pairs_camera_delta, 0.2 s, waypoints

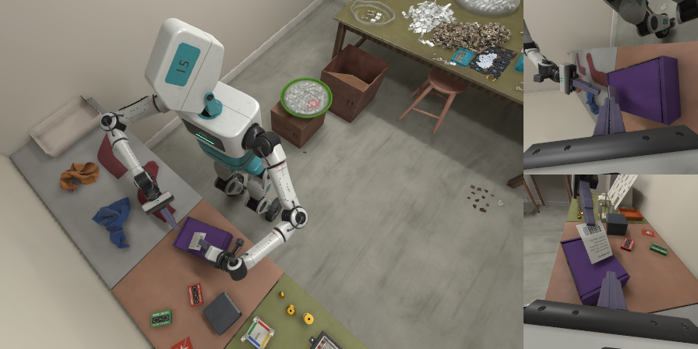R -395 244 1193, 47 85 25, -84 52 -18, 0. L -254 292 1111, -64 -17 75, 61 48 63, 0. Base. Camera 1280, -7 -43 -90

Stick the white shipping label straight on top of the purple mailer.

R: position x=+0 y=+0 z=+0 | L: position x=-13 y=-18 z=+9 rotation rx=+0.4 ry=+2.1 rz=+4.5 grip=-1 | base forward=+0 left=+0 turn_left=+0.0
